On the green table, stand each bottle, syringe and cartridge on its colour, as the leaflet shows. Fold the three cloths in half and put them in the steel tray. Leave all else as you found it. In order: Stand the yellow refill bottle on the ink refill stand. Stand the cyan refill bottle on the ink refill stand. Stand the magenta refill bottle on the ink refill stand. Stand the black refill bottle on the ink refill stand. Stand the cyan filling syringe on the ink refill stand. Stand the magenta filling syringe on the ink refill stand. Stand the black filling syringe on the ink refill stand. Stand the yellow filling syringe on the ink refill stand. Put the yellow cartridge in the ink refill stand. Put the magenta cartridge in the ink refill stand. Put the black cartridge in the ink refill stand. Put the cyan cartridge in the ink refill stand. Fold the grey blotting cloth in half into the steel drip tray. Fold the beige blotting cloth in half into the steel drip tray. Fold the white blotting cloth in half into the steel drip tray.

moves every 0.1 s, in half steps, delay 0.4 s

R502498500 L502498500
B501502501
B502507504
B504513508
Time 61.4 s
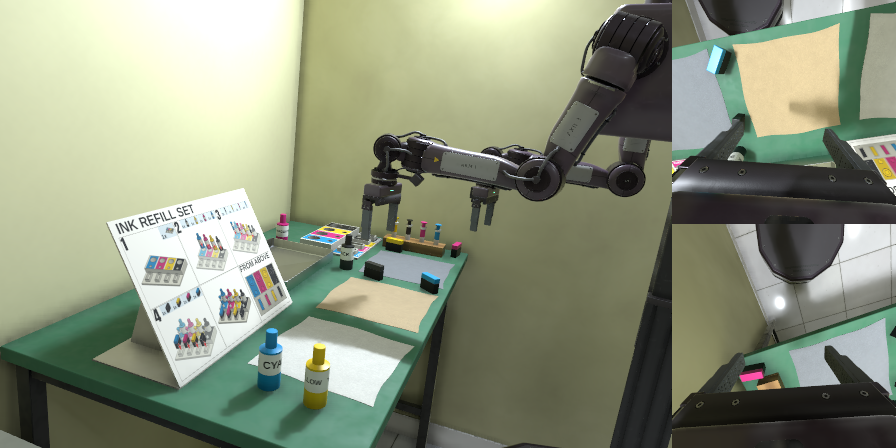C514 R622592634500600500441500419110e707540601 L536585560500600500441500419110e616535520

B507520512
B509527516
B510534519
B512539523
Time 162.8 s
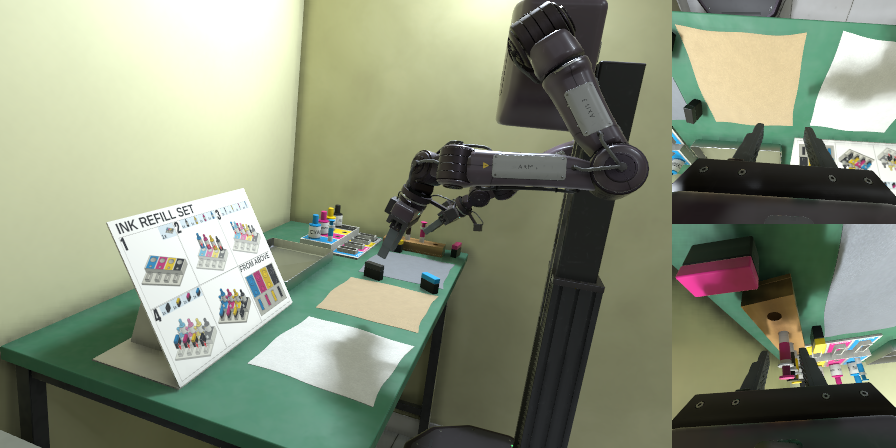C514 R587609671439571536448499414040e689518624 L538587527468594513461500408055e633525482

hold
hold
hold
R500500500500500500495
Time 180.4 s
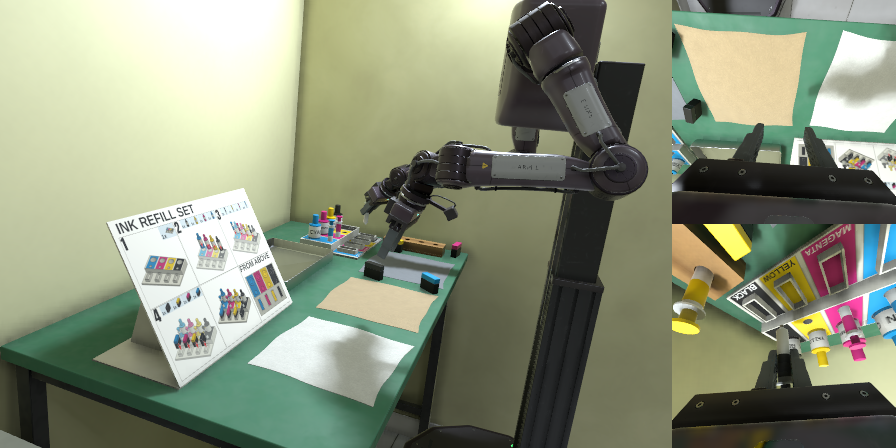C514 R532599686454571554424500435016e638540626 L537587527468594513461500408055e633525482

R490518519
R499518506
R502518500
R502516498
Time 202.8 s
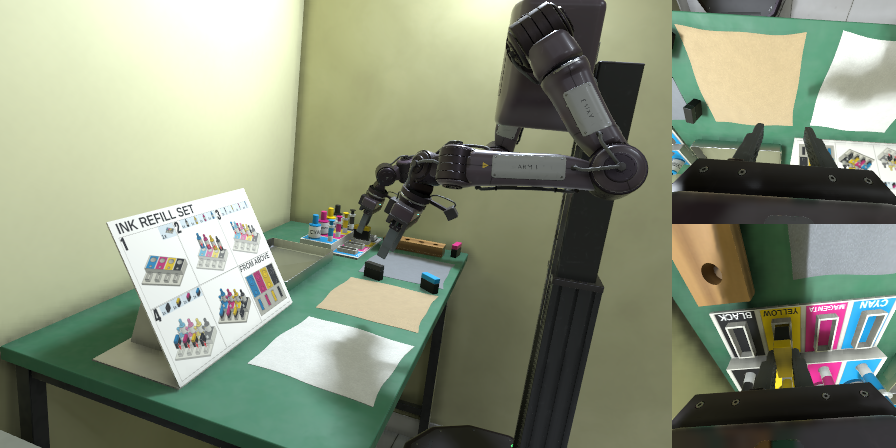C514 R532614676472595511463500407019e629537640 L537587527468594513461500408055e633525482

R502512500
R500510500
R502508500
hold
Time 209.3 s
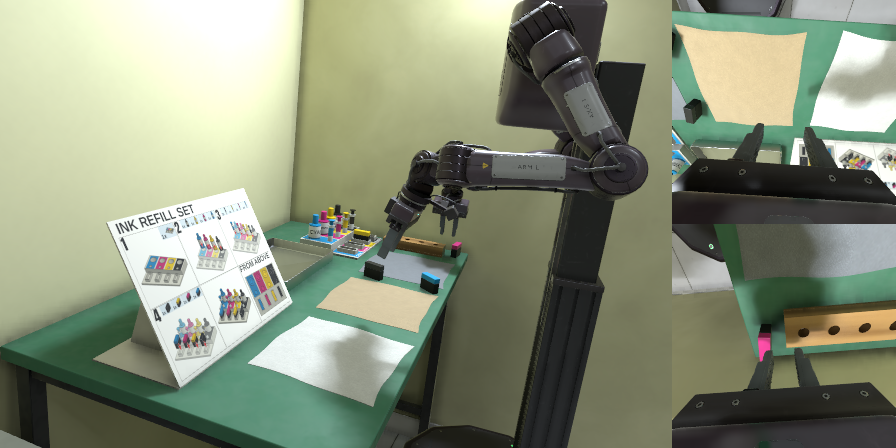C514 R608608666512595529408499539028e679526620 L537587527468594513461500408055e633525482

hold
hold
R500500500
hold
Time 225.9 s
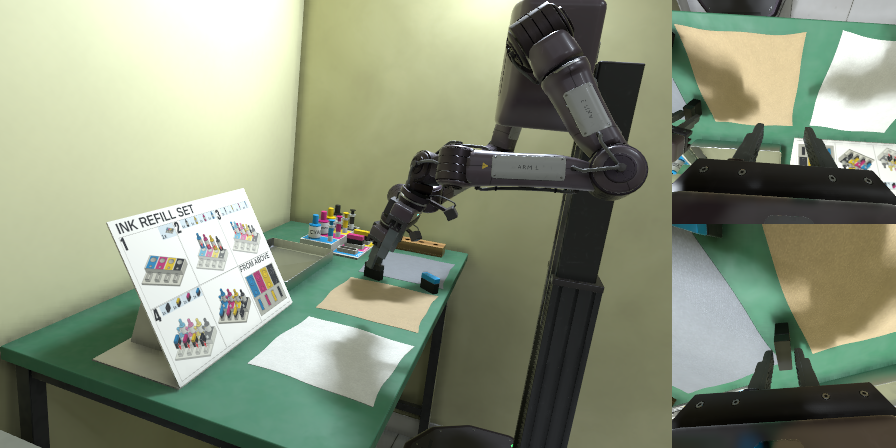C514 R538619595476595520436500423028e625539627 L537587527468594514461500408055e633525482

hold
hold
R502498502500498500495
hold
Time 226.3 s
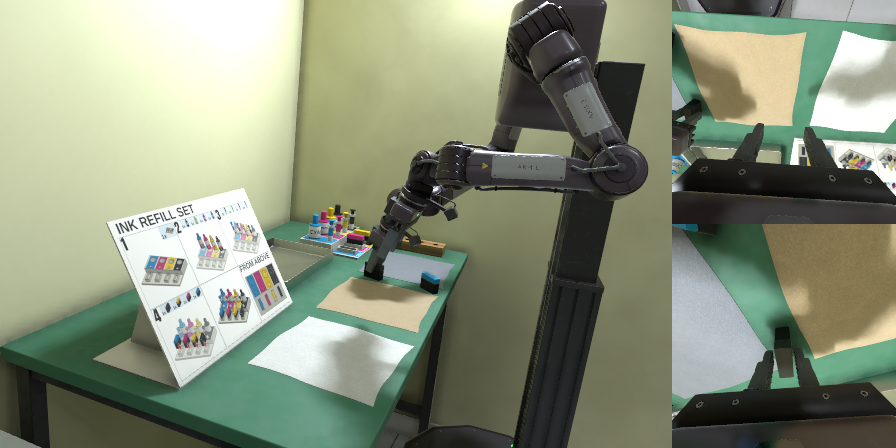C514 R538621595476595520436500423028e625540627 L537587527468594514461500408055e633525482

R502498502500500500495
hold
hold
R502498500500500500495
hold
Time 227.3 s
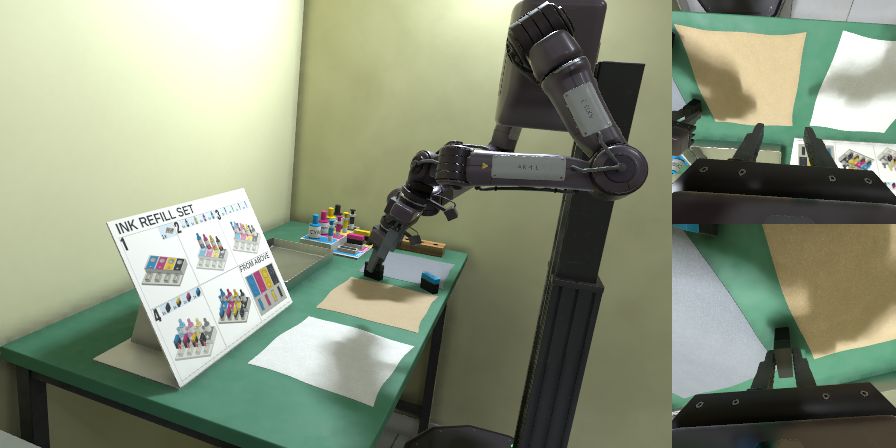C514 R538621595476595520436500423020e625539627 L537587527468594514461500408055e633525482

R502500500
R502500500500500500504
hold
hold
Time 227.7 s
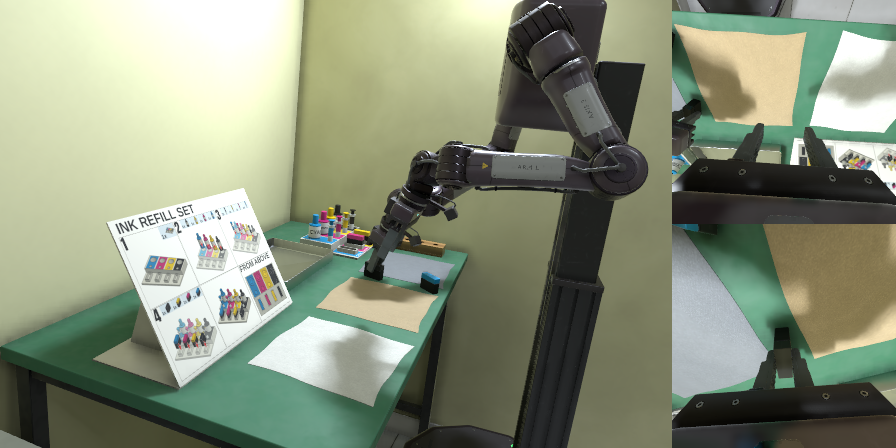C514 R538621595476595520436500423020e624539627 L537587527468594514461500408055e633525482

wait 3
R502492502
R502482502
R502468502
R503460506
R505460522500498500500
R509468539500496500500
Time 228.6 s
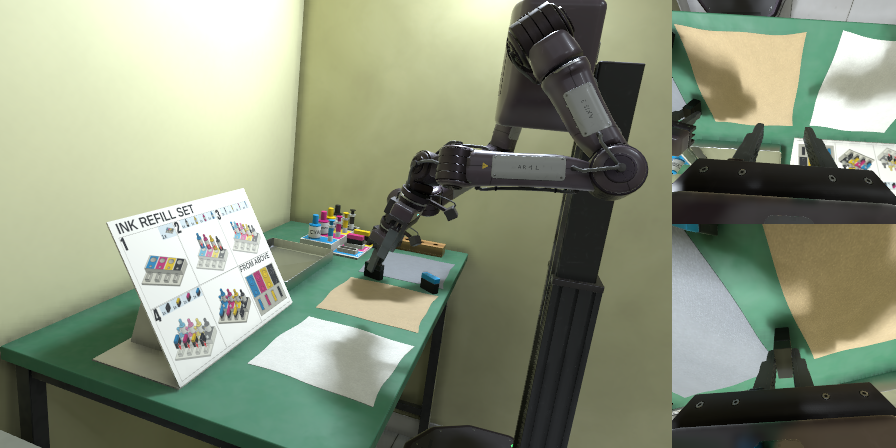C514 R538620595476595520436500423019e625539627 L537587527468594514461500408055e633525482

R513478559500494500500
R515484575500492500500
R516488583500492500500e550494530
R516490583500492500500
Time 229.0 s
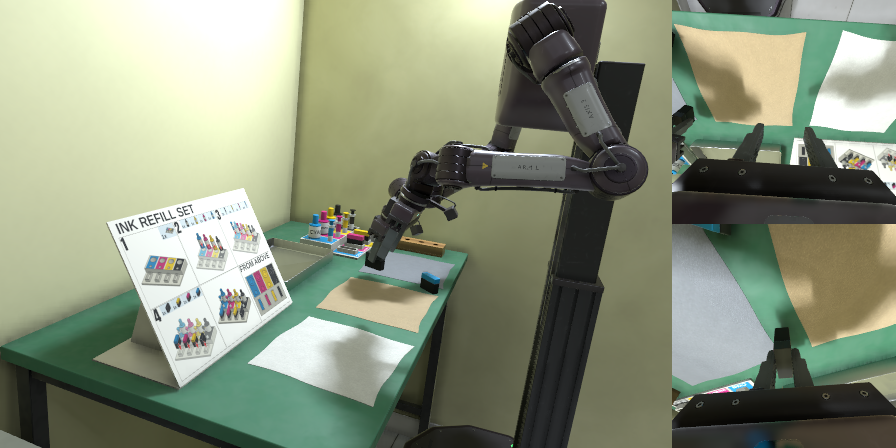C514 R539612598476595519437500422019e628539633 L537587526468594514461500408055e633525482

R516490583500492500500
R518490580500492500500
R518490582500492500500
R516490583500492500500
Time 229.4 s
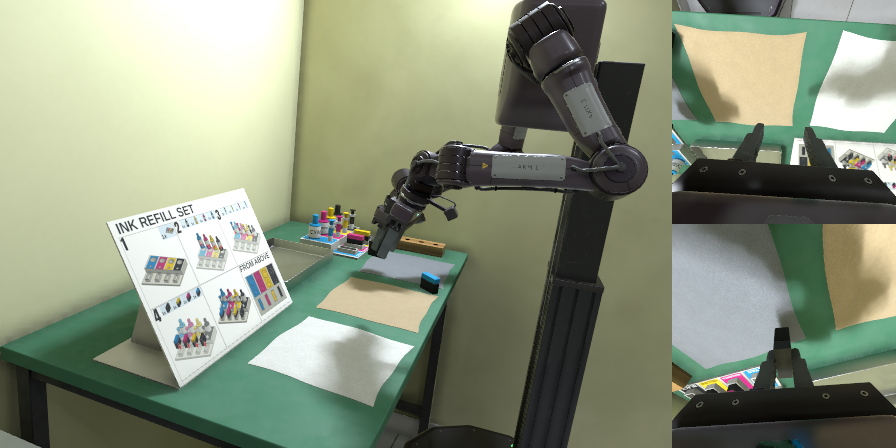C514 R542608614475595518442500419019e638538639 L537587527468594514461500408055e633525482

R516490583500492500500
R516490581500492500500
R514490581500492500500
R512492581500492500500
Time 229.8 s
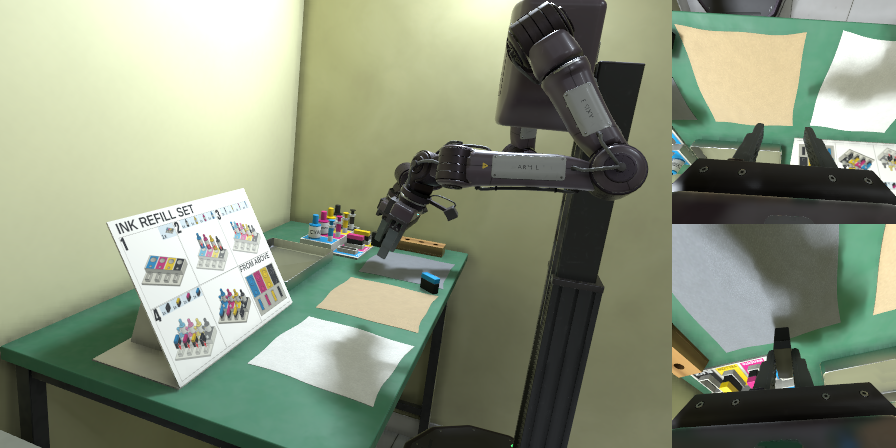C514 R545606633474595516447500415019e648537637 L537587527468594514461500408055e633525482

R512496581500492500500e493502493
R508498584502492500500
R506500584500494500500
R506500582500494500500
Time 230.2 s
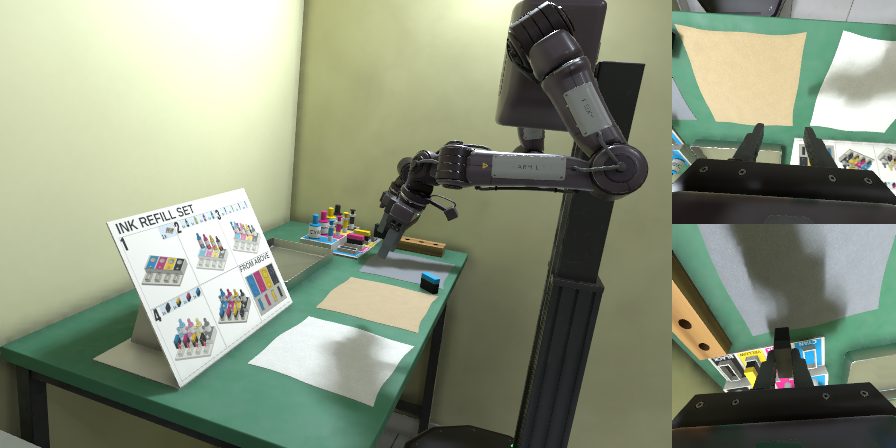C514 R548604651473595514453499412019e651538632 L537587527468594513461500408055e633525482

R502500580500494500500
R495502577500494500500
R482510569
R467518556502498502500
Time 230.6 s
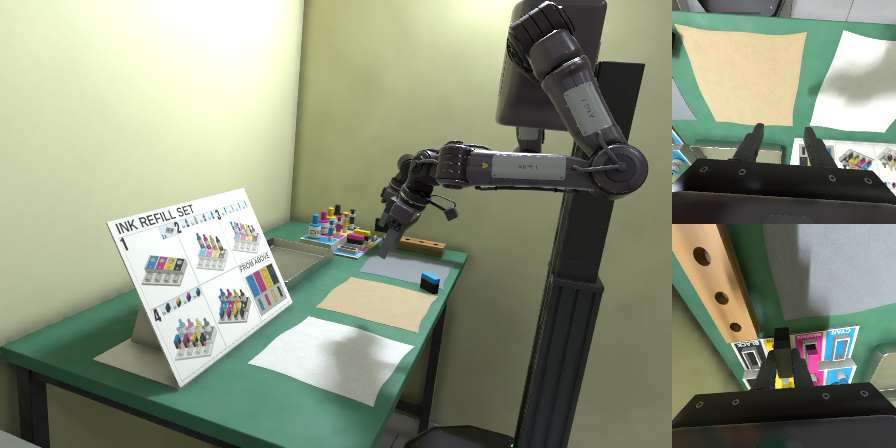C514 R549604669472595512458499409019e646538633 L537587527468594513461500408055e633525482

R459524541502498502500
R459526529
R472524516500500500500
R489520505
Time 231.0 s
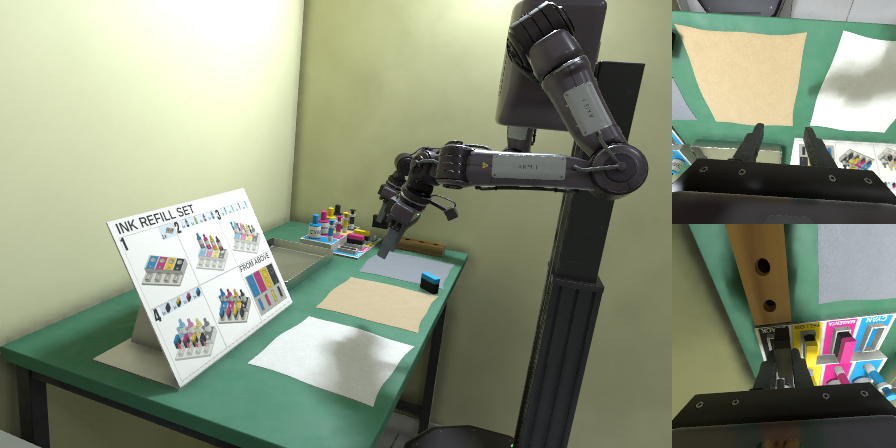C514 R547606686472595511462499408019e637538640 L537587527468594513461500408055e633525482

R500514500
R502506498
R502502498
hold
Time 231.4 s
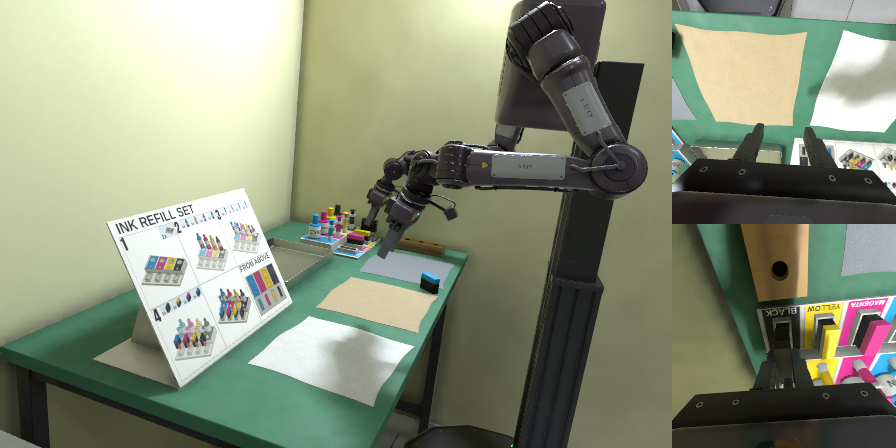C514 R539613692472595511462499407019e629536645 L537587527468594513461500408055e633525482

hold
hold
R502498500
hold
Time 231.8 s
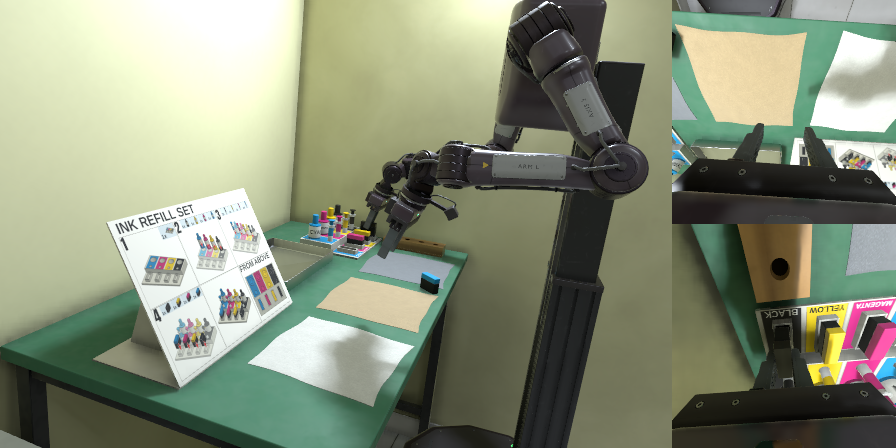C514 R539614691471595511462499407019e629536645 L538586527468594513461500408055e633525482

hold
hold
R500498498
R500498496
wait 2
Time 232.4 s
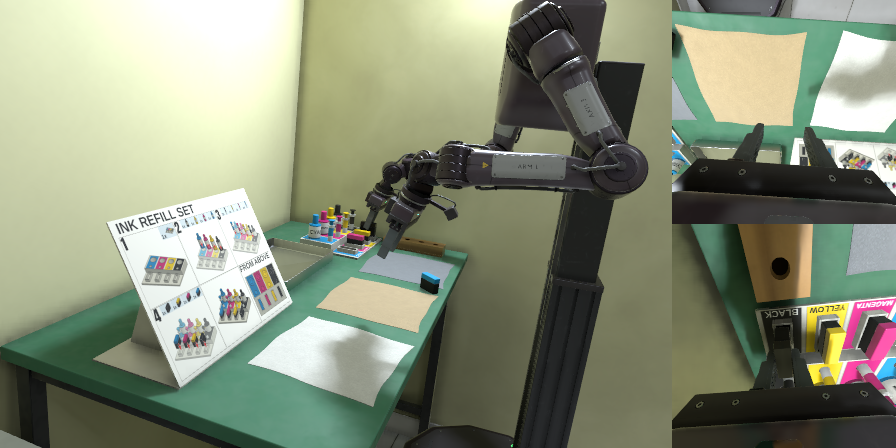C514 R539614692471595511462499407019e629536645 L537587527468594513461500408055e633525482

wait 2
R502502500
R502506498
R502506498
R502508500
R502512500
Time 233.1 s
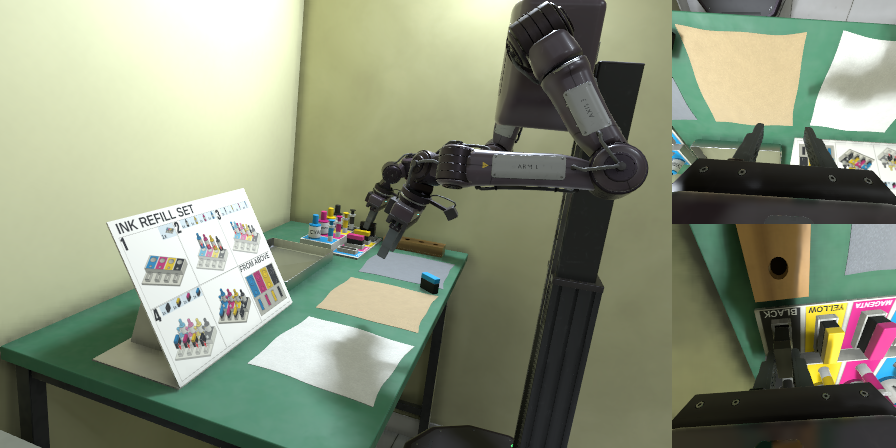C514 R538615691471595511462499407019e629536645 L537587527468594513461500408055e633525482

R502510500
R502506498
R502504498
hold
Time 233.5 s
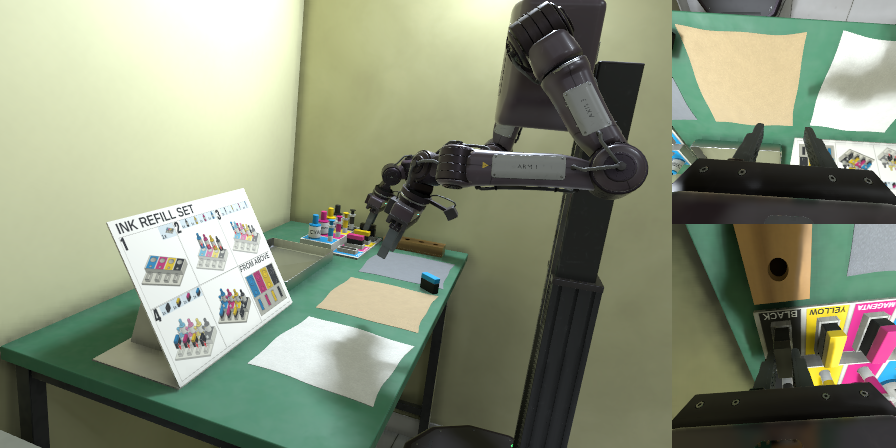C514 R539617691471595511462499407019e628536645 L537587527468594513461500408055e633525482

hold
hold
R502498500500500500510
R502498500500500500509
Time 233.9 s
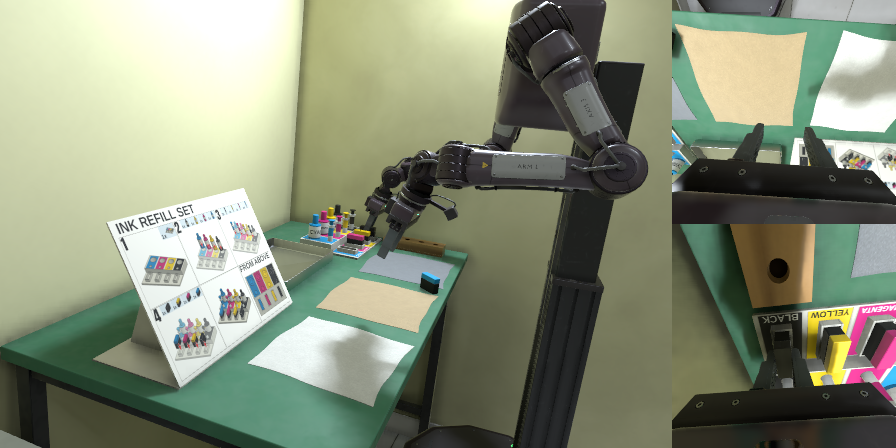C514 R539619691471595511462499407019e628536646 L537587527468594513461500408055e633525482

hold
hold
hold
hold
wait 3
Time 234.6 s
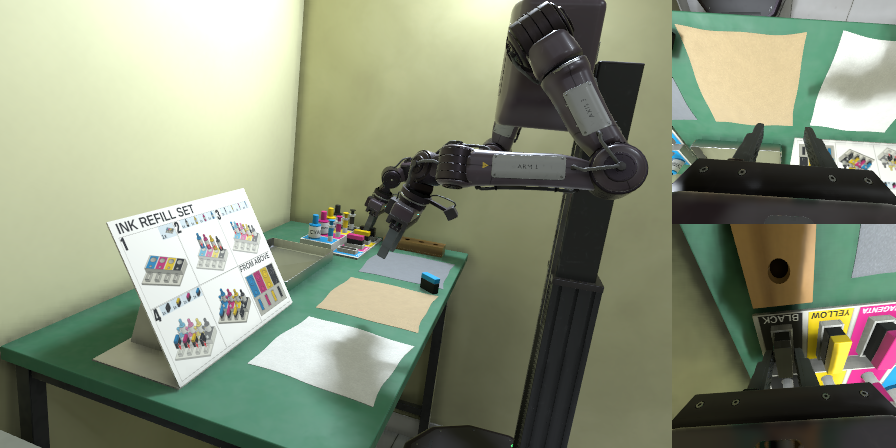C514 R539619691471595511462499407028e628536646 L537587527468594513461500408055e633525482

hold
R504488498
R505474495
R509462493
R513454494
R511460495
R508472497
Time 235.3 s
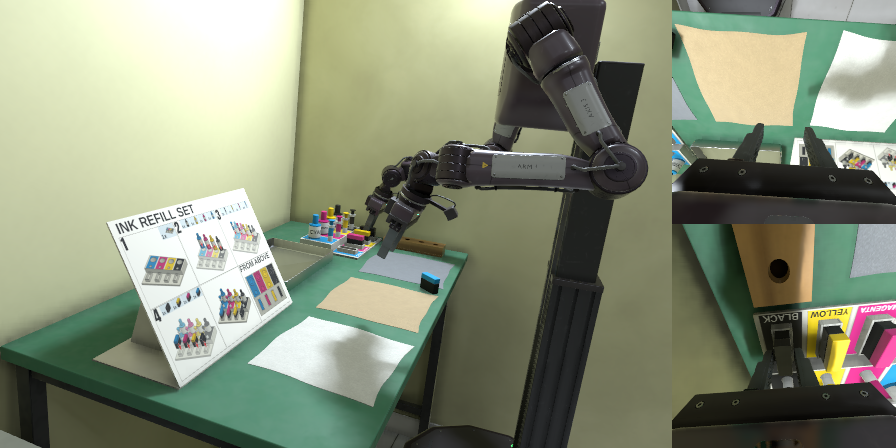C514 R539616691471595511462499407028e629536645 L537587527468594513461500408055e633525482

R506486497
hold
hold
hold
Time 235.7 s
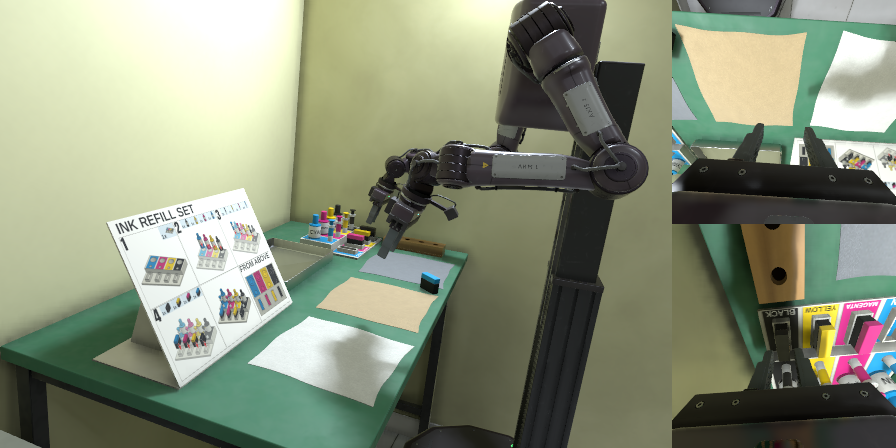C514 R541608690471595511463499407028e632537643 L538586527468594513461500408055e633525482

R503496490
R507496477500502500500
R511498460500506500500
R515498446500510500500
R519496429500510500500
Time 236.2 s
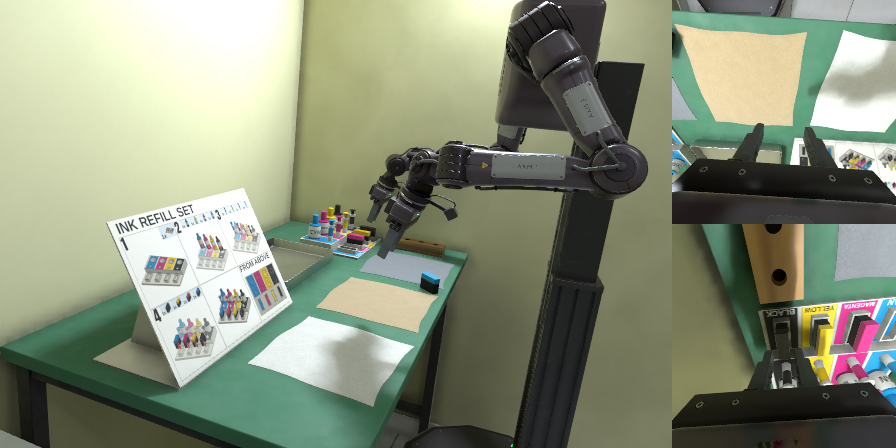C514 R541607690471595511462499407028e633537642 L537587527468594513461500408055e633525482

R522496419500512500500
R524496414500512500500
R524496416502512500500
R524496416502514500500
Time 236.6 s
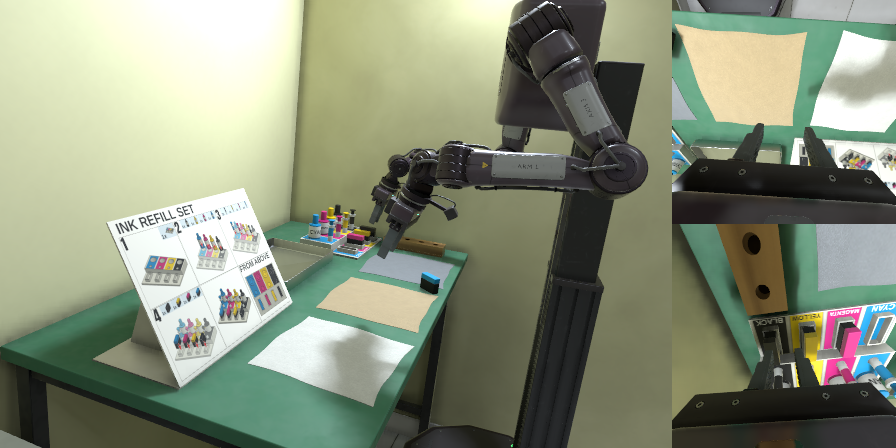C514 R544607680472595512458499409028e640538636 L537587527468594513461500408055e633525482

R522498417500514502500
R522498417500512500500
R524496416500512500500
R524498418500512500500
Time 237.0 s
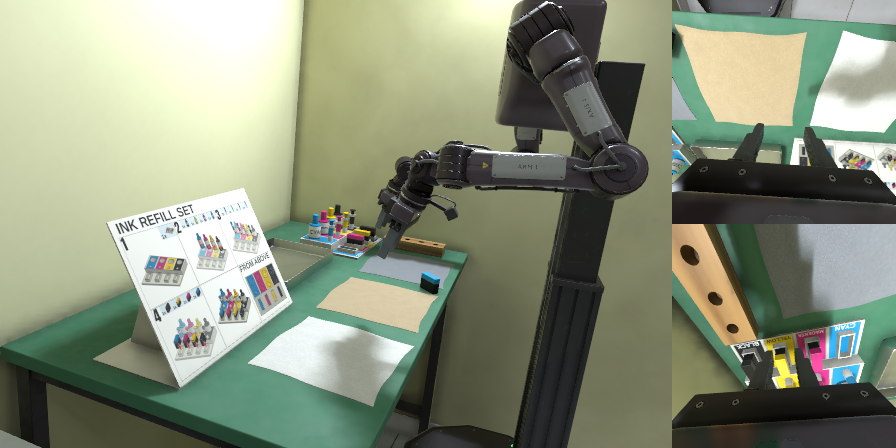C514 R549606661474595516449500414028e651537633 L537587527468594513461500408055e633525482

R524500418500512500500
R522500421500512500500
R525502424500512500500
R527504426500514500500
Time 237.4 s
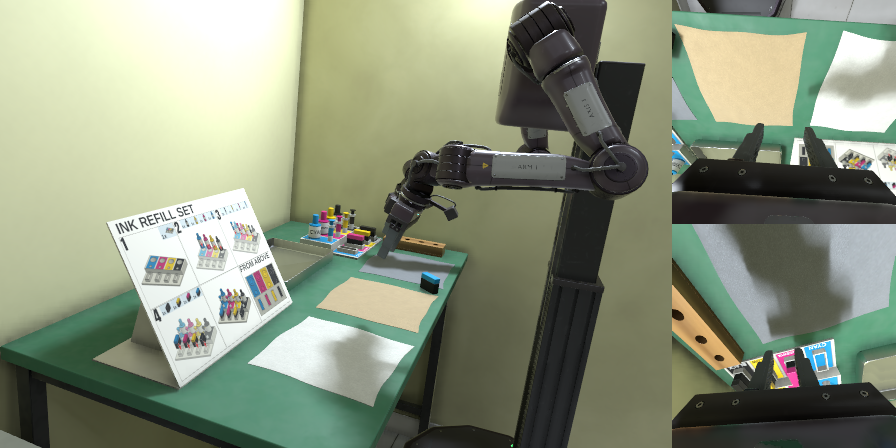C514 R554606643475595519441500420028e656535638 L537587527468594513461500408055e633525482

R527506428500514500500
R528506430498512500500
R530506430498512500500
R529506428500514500500
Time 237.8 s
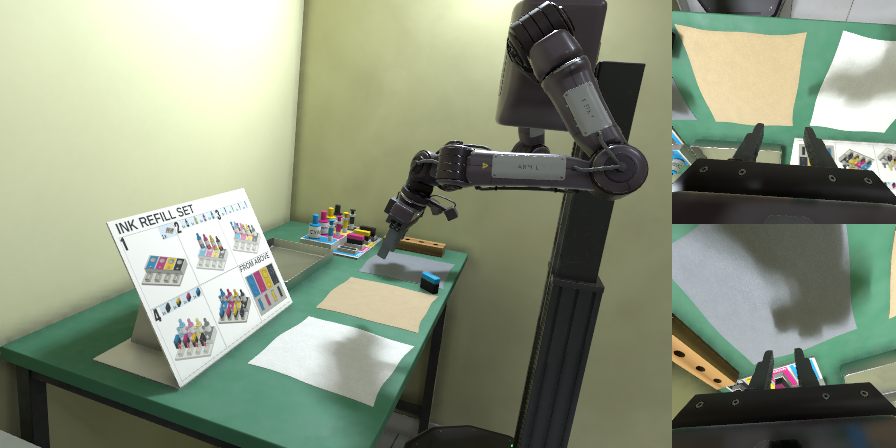C514 R559606625477595521433500426028e652534645 L537587527468594513461500408055e633525482

R527506428500514500500
R527506428500512500500
R527506428500512498500
R527504428500514498500
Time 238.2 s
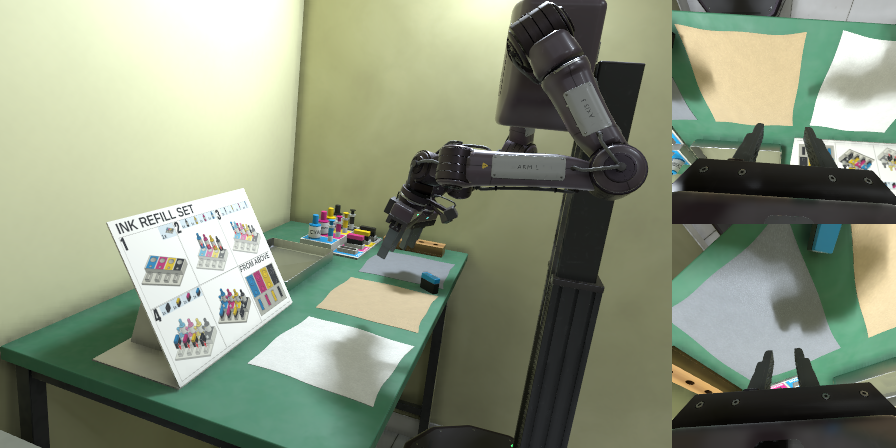C514 R566608608479595523425500434028e642535647 L537587527468594513461500408055e633525482

R528504430500514500500
R525504439500510500500
R522504449500508500500
R516502464500508500500
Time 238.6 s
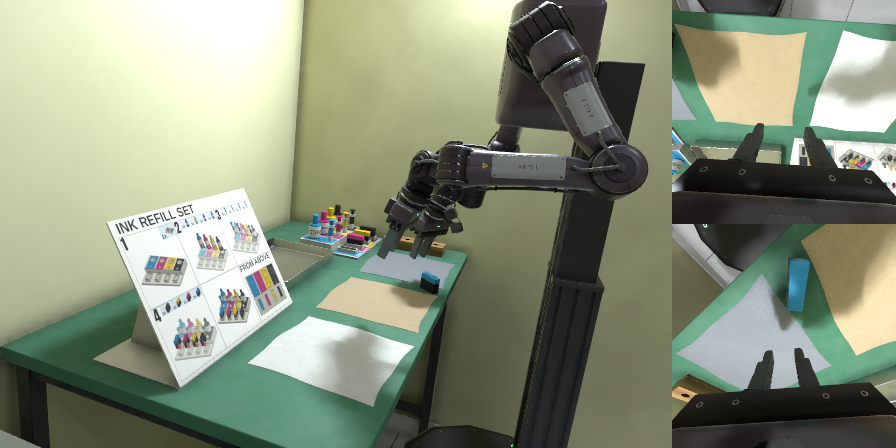C514 R570609594482595525419500441028e630537643 L537587527468594513461500408055e633525482

R511500478
R507500489
R504500498498500500500
hold
